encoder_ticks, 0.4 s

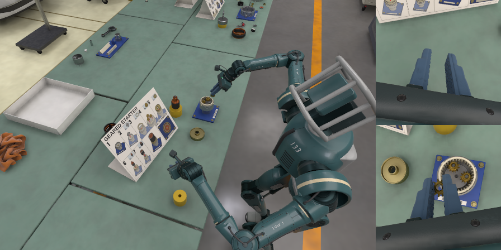R joints 63 102 -65 117 -92 50 10, 427 -456 202, 59 8 -81, 14 -99 0, 14. L joints 68 31 -63 91 -109 60 1, 590 40 183, 43 -55 -71, -78 -62 1, 21. Torso joints 386. Base. Camera 474 646 1171, 6 -65 -75, -100 -9 0
2761,3211,1307,3378,1005,2614,2165,14,2818,2405,1328,3079,803,2726,2062,21,386,0,0,2048

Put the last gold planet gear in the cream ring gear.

2715,3170,1260,3328,943,2536,2192,0,2818,2405,1328,3079,803,2726,2062,21,386,0,0,2048
